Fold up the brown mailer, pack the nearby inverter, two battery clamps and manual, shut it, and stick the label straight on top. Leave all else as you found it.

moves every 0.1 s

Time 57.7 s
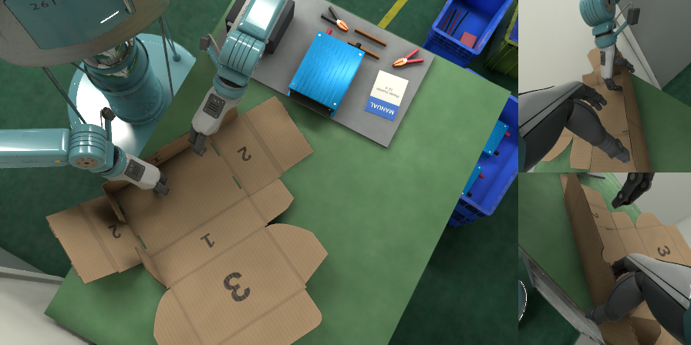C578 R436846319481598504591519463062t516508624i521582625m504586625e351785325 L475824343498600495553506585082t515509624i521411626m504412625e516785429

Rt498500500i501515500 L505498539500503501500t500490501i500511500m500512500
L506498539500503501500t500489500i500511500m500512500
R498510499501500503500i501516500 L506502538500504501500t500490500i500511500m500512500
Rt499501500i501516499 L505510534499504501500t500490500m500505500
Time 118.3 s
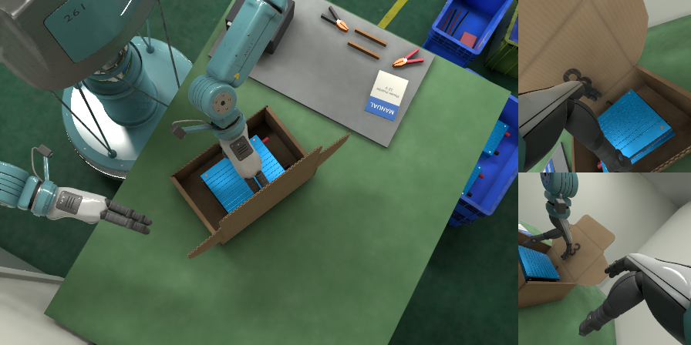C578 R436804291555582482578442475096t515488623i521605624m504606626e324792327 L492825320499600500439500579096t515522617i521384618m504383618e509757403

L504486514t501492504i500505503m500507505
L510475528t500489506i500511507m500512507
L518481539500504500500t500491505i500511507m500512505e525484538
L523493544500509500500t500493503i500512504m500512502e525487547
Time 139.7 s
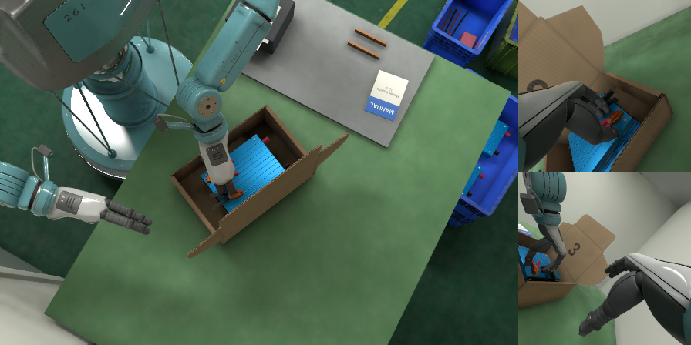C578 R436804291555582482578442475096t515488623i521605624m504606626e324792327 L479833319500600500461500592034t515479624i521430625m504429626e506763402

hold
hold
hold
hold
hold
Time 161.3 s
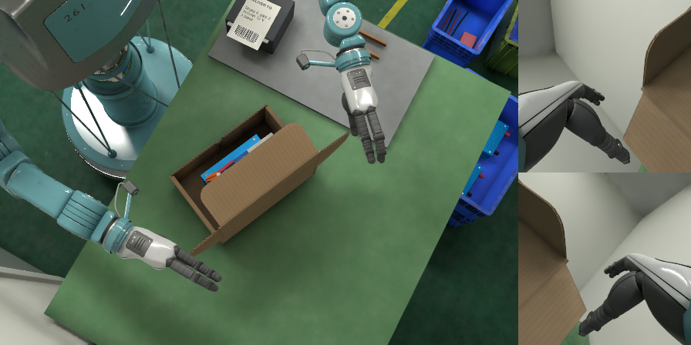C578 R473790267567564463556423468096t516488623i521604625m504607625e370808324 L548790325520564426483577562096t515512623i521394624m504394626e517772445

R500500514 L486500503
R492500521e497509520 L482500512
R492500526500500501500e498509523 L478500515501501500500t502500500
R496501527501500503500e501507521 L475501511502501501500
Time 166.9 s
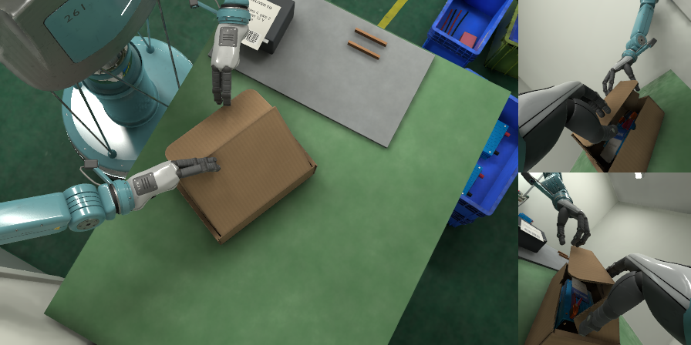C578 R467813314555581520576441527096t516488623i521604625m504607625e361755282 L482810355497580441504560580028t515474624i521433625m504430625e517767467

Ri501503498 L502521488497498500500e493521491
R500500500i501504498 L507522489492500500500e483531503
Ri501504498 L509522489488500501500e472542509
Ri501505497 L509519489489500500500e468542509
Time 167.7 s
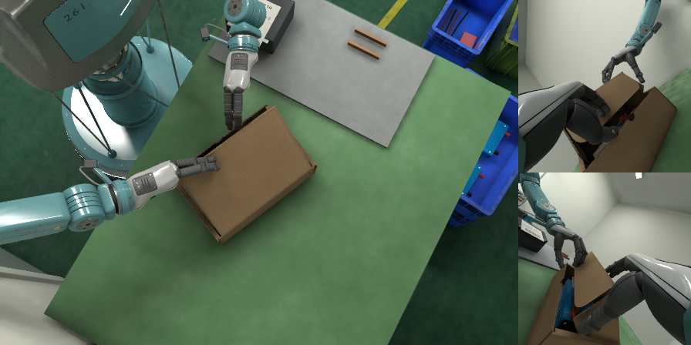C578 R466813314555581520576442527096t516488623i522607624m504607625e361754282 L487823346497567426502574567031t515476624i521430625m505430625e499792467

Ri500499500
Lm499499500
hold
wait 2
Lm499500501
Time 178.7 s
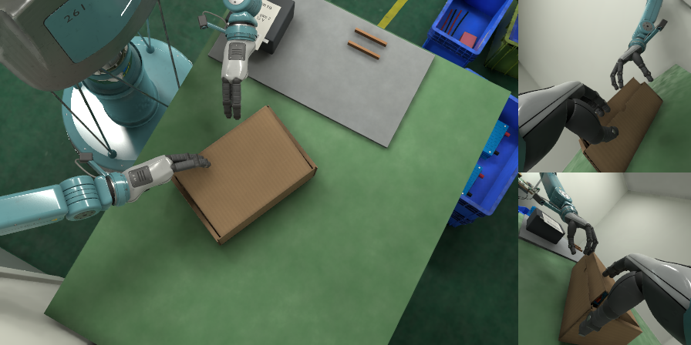C578 R460826319546587517582451529096t516488623i522595627m504607625e357763285 L486825356498573432502568573032t515476624i521430625m503427626e501788472

R497516504499501503500 L519468516504501500500
R498517502499500504500i500498501 L527465507506501500500m501502499
R499517501499500503500i499498500 L530464505507501500500
R499518501499500502500i499500500 L530464506507501500500m500501500
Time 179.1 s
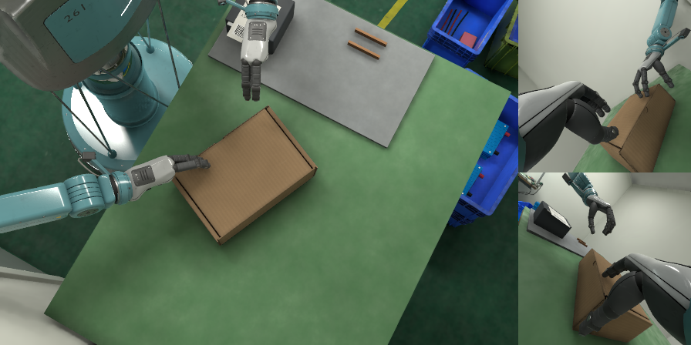C578 R459833320543589515584455529096t516488623i521594627m504606625e357768287 L498810360497579438504562579031t515476624i521430625m504429625e513768475

R499517501499500501500i499501499 L530463506506500500500
R500513500499500501500i500501500 L522472504504500500500
R500511500i500499500 L511487501502500500500
Ri500496501
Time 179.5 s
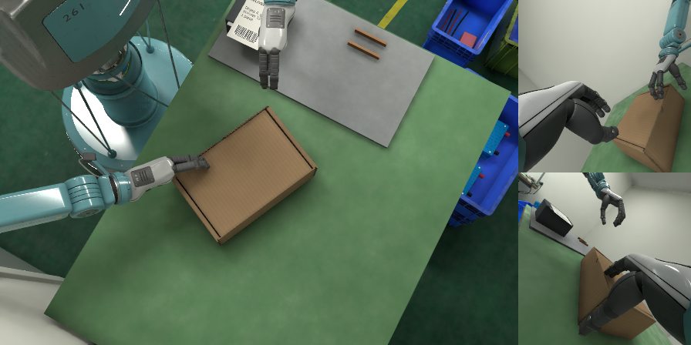C578 R459835320544588515584453529096t516488623i520601625m504607625e358770288 L505801362497582443504558582031t515476624i521430625m504430626e517753476

hold
Ri501493502
hold
Ri501492502
L501501499
Ri501492502m500499500
Ri501492502
Ri501491502
hold
hold
Ri501491502
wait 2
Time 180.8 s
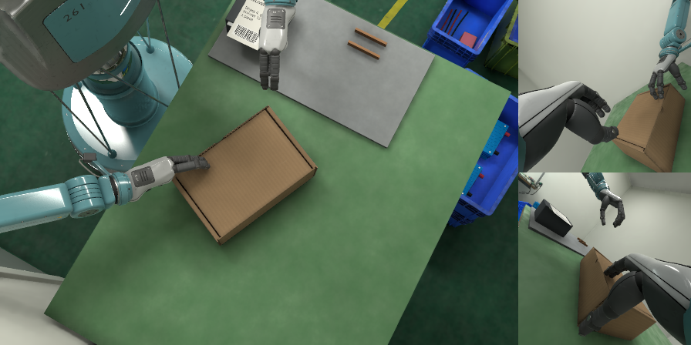C578 R459835320545588515583453529096t516488623i521600626m504606625e358770288 L505801361497582442504558582031t515476624i521430625m504430626e518753476

R497489500t499506502m500499500 L510499497502501500500t500502500i500498500m500498500
R494471502t499512502i501491501m500493500 L519499494503501500500t500508500i500492500m500493500
R497459506499499502500t500515501i500492499m500488500 L522498493503501500500t500513500i500487500m500487500
R499459513500497500500t500511500m500488500 L520498494503502499500t500516500i500484500m500484500
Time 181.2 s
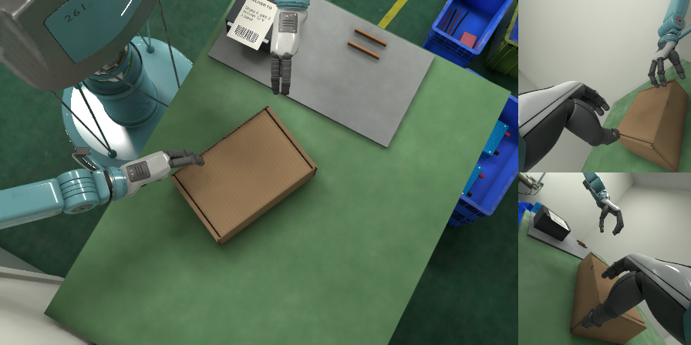C578 R457825322542590515585455530080t515499625i521590627m504599625e353767287 L511801360497584445505555583046t515483624i521423625m504423626e519749473

R506470525502494498500t500509499i500495499m500488500 L520498494503502499500t500517500i500483500m500483500
R514484534503491497500t500510500i500491500m500488500 L521499494503501500500t500518500i500483500m500483500
R518495539503489496500t500511500i500490500m500488500 L522499494503501500500t500516499i500487500m500483499
R519499540503489495500t500511500i500490500m500488500 L521498494503501500500t500513498i500491499m500487499
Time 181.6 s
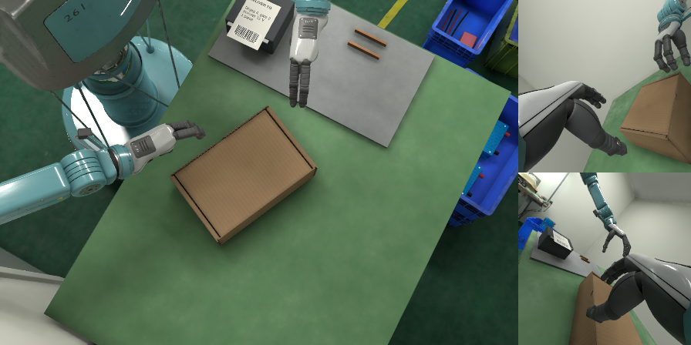C578 R462817335543587523579451538056t515512625i521580626m504584625e360767286 L520800357496586449507551586090t515506624i521401626m504400626e522745468

R519501540503489496500t500510500m500488500 L520498493503501500500i500493498
R519501540503489496500t500509500i500493500m500495500 L521499493503502500500
R519502540503489496500t500503500m500495500 L521499494503502499500
R519502540504489495500t500503500m500496500 L521499494503501499500i500499500
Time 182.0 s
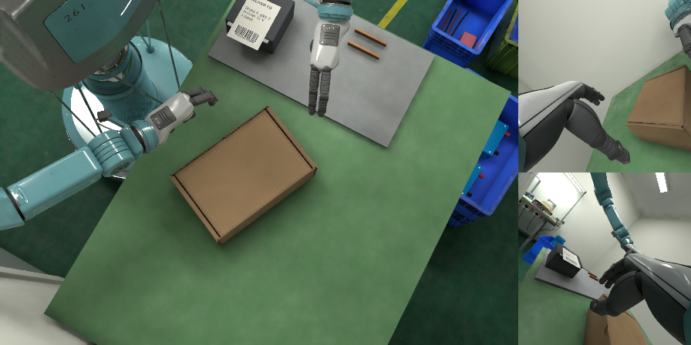C578 R470817353544583534568445548036t515522625i521571626m504573625e376770287 L529800354495588453510547588096t515513623i521394624m504393625e523741462

R519502540504490495500t500505499i500494499 L521498494503501500500
R519502540503490496500t500502500i500499500 L521498493503501500500
R519501540503489496500i500501500 L520499494503501500500
R519501539503489496500i500502500 L519499494502501499500
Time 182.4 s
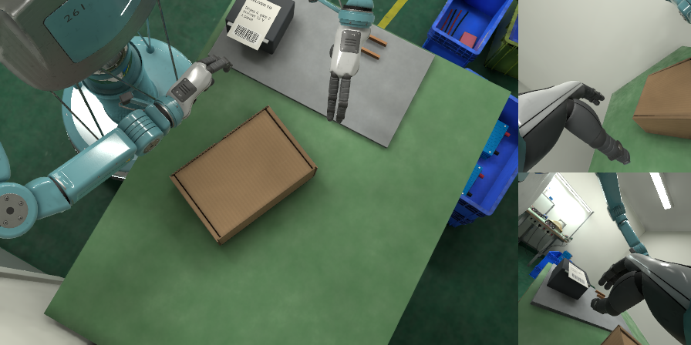C578 R478818371543578545556438555030t515524624i521569626m504570625e396768291 L538799352494590457511543589096t515513623i521393624m504393625e524739456

R519502540503489496500 L512499496
R518502537502490496500
R511501523501494497500 L500500500500500500500
R503500508501498499500
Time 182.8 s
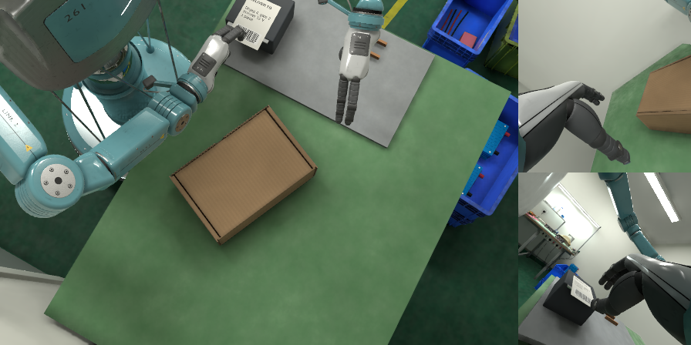C578 R485818386541574553544433560031t515524625i521570625m504570625e414765299 L541799351494590458512543590096t515513623i521393624m504393625e525739454

hold
hold
hold
hold
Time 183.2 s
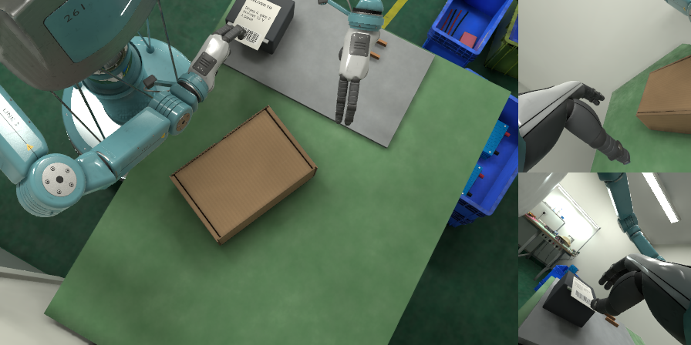C578 R485818386540574554544433559031t515524625i521570625m504570625e414765300 L541799351494590458512543590096t515513623i521393624m504393625e525739453

L500500501
hold
L500500501
hold
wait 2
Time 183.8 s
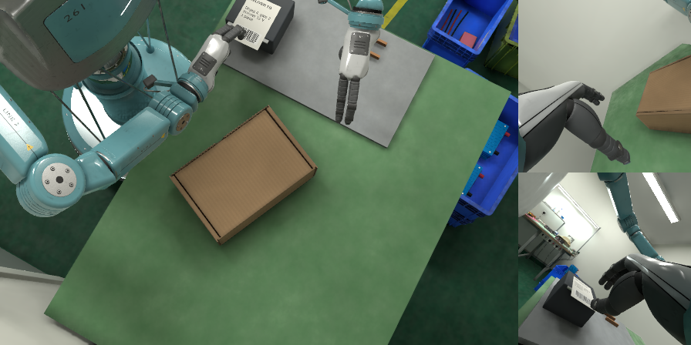C578 R485818386540574554545433559031t515524625i521570625m504570625e414765300 L541799351494590458512543590096t515513623i521393624m504393625e525739454

R501509501
R502519502
R503522503
R505520505
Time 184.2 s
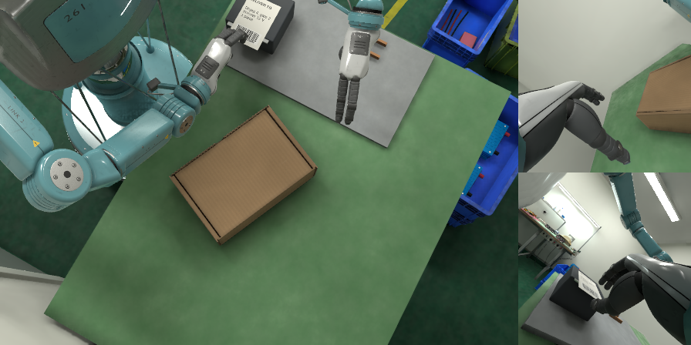C578 R486825387540574554545433559031t515524625i521570625m504570625e415768302 L541799351494590458512543590096t515513623i521393624m504393625e525739454

R508515510
R511509514
R511504515
R509501512
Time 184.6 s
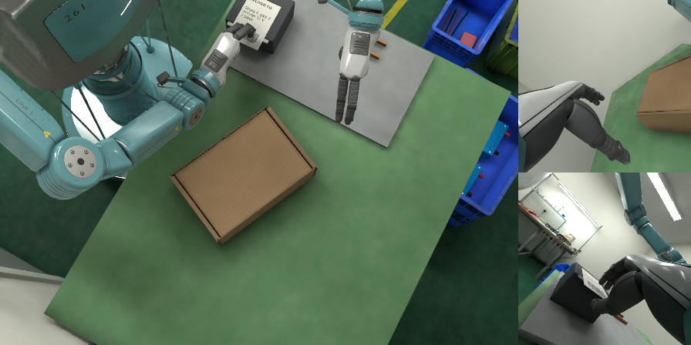C578 R491829393540574554544433559031t515524625i521570625m504570625e419772308 L541799351494590458512543590096t515513623i521393624m504393625e525739454

R505500507
hold
hold
hold
Rt500506500i500495500m500495500
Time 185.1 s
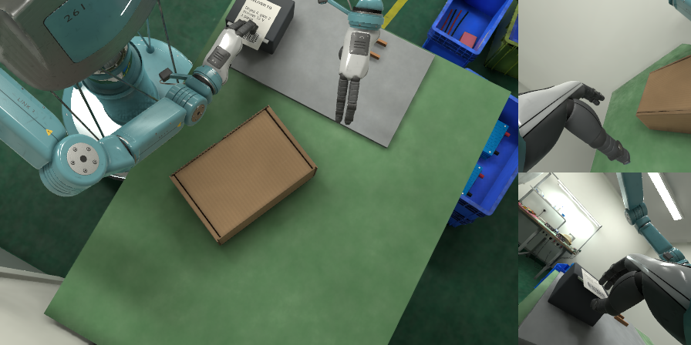C578 R491829394540574554545433559031t515524625i521570625m504570625e420772310 L541799351494590458512543590096t515513623i521393624m504393625e525739454

hold
Rt500506500i500494500m500495500
Rt500505500i500494500m500495500
Rt500505500i500494500m500495500
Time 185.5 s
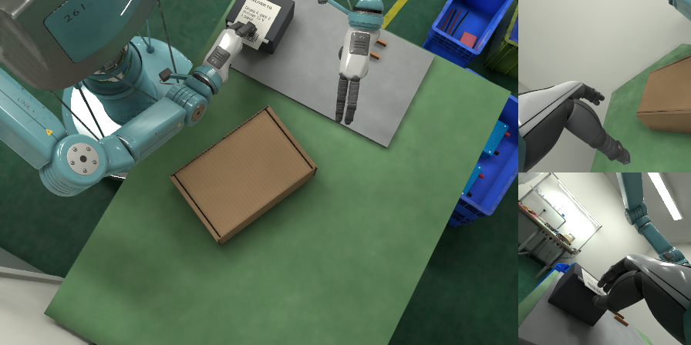C578 R491829394540574554545433559016t515532625i521562626m504563626e420772310 L541799351494590458512543590096t515513623i521393624m504393625e525739454

Rt500505500i500494500m500495500
Rt500505500i500494500m500495500
Rt500505500i500494500m500495500
Rt500505500i500494500m500494500
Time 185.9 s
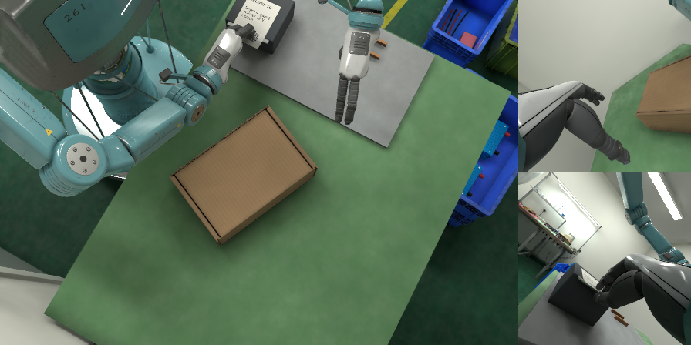C578 R491829394540574554544433559005t515536625i521556626m504557626e420772310 L541799351494590458512543590096t515513623i521393624m504393625e525739454

Rt500502499i500497499m500499499
Rt500508497i499495497m500498498
Rt501514495i499492496m500496497
Rt501516494i499489495m500494497
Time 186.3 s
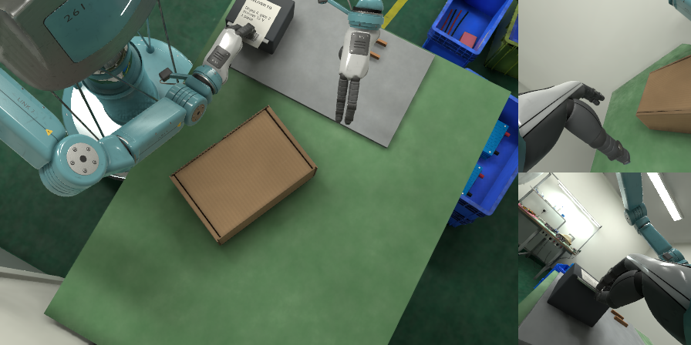C578 R491828394541574554544432559001t515540624i521554625m504557625e420772310 L541799351494590458512543590096t515513623i521393624m504393625e525739454

hold
Rt501512496m500493497
Ri499489496
Rt502511496
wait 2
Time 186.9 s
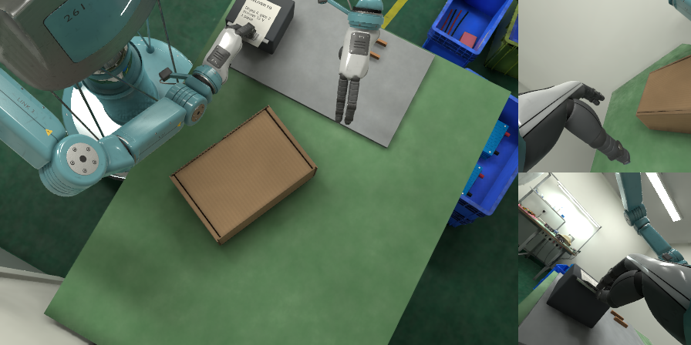C578 R491828394541573554544432559000t515541623i521554625m504557625e420772310 L541799351494590458512543590096t515513623i521393624m504393625e525739454

R500480499
R500457499
R499446498499501500500
R499448500500503500500
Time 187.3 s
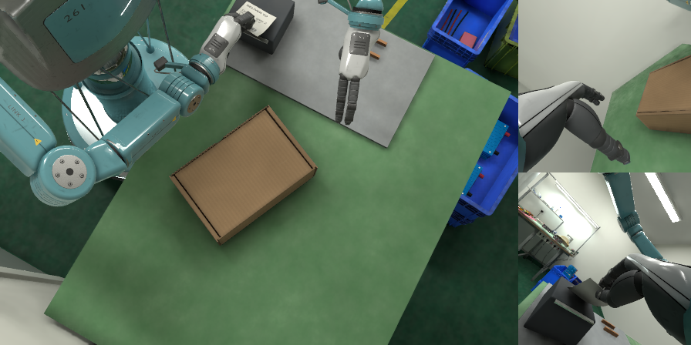C578 R491811393541574553545433559000t515542623i521552625m504554624e418768304 L541799351494590458512543590096t515513623i521393624m504393625e525739454

R499461500501507500500
R499475497500511500500e462559511
R499483490500515500500e461562522
R500486484500518500500e464551527
